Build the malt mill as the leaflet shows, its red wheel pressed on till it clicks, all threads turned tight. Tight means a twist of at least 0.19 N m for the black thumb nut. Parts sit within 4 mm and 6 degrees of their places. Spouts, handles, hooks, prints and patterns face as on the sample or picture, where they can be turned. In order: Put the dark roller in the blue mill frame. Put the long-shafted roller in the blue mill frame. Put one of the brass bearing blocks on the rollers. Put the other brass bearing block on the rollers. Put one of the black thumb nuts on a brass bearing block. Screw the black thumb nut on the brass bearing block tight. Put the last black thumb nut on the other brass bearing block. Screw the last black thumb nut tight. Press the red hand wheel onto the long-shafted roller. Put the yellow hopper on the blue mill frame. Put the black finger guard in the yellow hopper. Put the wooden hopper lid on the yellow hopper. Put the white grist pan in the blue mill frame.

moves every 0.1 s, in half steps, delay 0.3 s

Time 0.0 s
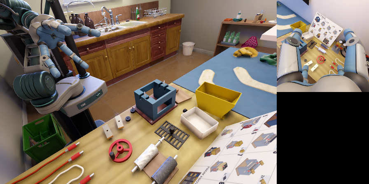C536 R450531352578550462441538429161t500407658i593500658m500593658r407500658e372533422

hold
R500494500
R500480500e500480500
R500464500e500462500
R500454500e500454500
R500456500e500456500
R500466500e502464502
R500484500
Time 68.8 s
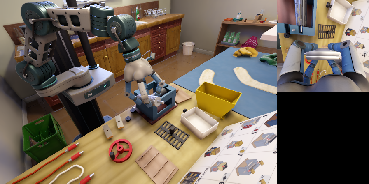C536 R504580350524596482513479403051t500466656i534500657m500535657r465500656e420508379

R506490538495466509500
R505494540495466509500
R505494540493464509500
R505492540493464509500e508502513
R504492538495464509500
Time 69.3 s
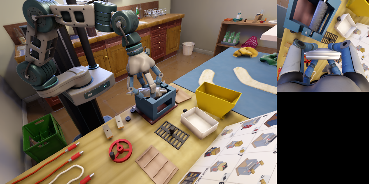C536 R506580359522596484541476412051t500466656i534500657m500535657r465500656e421506381

R504494536495466509500
R504496538493464509500
R506498538493464509500
R507496540495466509500
R506496538495466509500
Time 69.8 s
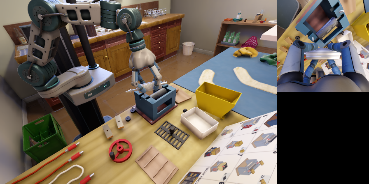C536 R507580369520597485569476432051t500466656i534500657m500535657r465500656e424506384

R504498538495464509500
R504500538493464511500
R504500538493466511500t500529486i456499473m499456473r545499473
R506504536495466509500
R504510534495468509500
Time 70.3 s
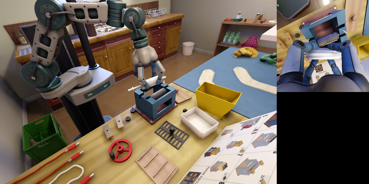C536 R509581379516598486589480460051t500466656i534500657m500535657r465500656e428506386

R504518532495470509500
R503530528497478506500e520516514
R502536520498486504500
R499526510498492502500
R498514504
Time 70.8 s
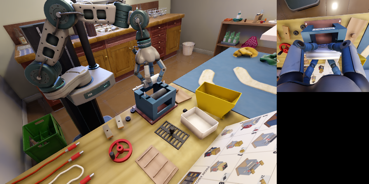C536 R511586387512598486598486487051t500466656i534500657m500535657r465500656e433508389

R498504502
hold
hold
hold
Ri456499473m499456473r545499473
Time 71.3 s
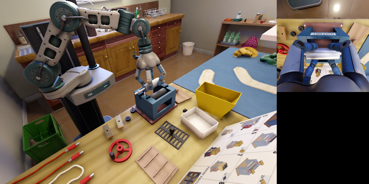C536 R511592389511598486599487490051t500466656i534500657m500535657r465500656e435509390

Ri456499473m499456473r545499473
Ri456499473m499456473r545499473
Ri456499473m499456473r545499473
Ri456499473m499456473r545499473
Ri456499473m499456473r545499473
Ri456499473m499456473r545499473
Ri456499473m499456473r545499473
R498496502i456499473m499456473r545499473
R498502502i456499473m499456473r545499473
R496506502502500500500i456499473m499456473r545499473
R498506500i456499473m499456473r545499473
R498504500i456498473m499456473r545499473
R498504500i456498473m499456473r545499473e504494498
R498506500i456498473m499456473r545499473e504490496
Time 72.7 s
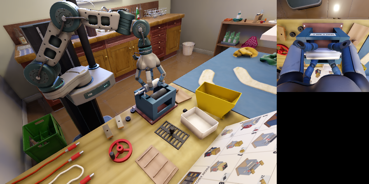C536 R511594389512598486599487490051t500466656i534500657m500535657r465500656e435510390

R498506500i456498473m499456473r545499473
R498504500i456498473m499456473r545499473
R498504500i456498473m499456473r545499473
R498506500i456498473m499456473r545499473
R498506500i456498473m499456473r545499473
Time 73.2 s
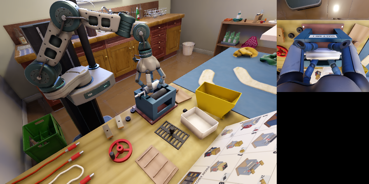C536 R510597389512598486599487490051t500466656i534500657m500535657r465500656e435509389

R498504502i456498473m499456473r545499473
R498508502i456498473m499456473r545499473
R500494500i456498473m499456473r545498473
Ri456498473m499456473r545498473
Ri456498473m499456473r545498473
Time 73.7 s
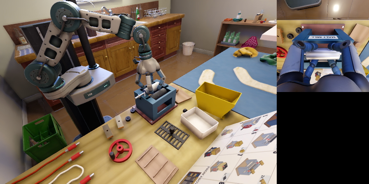C536 R510598389512598486599487490051t500466656i534500657m500535657r465500656e436510390

Ri456498473m499456473r545498473
Ri456498473m499456473r545498473
Ri456498473m499456473r545498473
R498500500t500522491i465498482m499465482r535499482
Rt500508498i487499496m500487496r513499496
R498498502t500499500i501500500m500501500r499500500
R498496502t500497500i503500500m500503500r497500500
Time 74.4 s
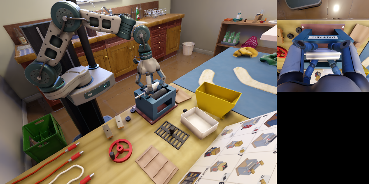C536 R511598389512598486599487490051t500466656i534500657m500535656r465500656e436510389

R498496502500500500500t500495500i505500500m500505500r495500500
R496492502
R496486502m500502500r498500500
R495470507
R492454503
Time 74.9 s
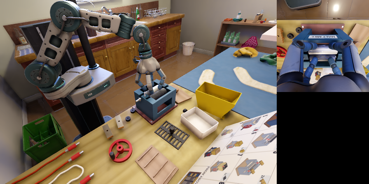C536 R510596389512598486599487490061t500461657i539500657m500541657r460500657e436509389

R492444481502502498500t500499500i502500500m500501500r499500500
R488448451504504496500t500498500i502500500m500502500r498500500
R487464423503508492500i502500500
R483482407503512488500t500498501r498500501
R471492405503512488500
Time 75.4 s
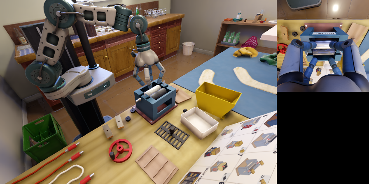C536 R508586385513598487598485489063t500459657i541500657m500541657r459500657e430505387

R455496411501514490500m500501501
R439500425497514492500i501500500e437490493
R427508440498514496500
R419526459500512502500
R421544475505512507500
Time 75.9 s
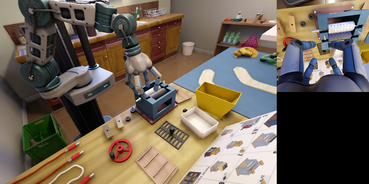C536 R499583362521597486594476477067t500457658i542500657m500543658r457500658e417501381

R424560491510514515500
R428566500514514518500
R434566504516512518500
R442562507516512518500
R453552508514508515500
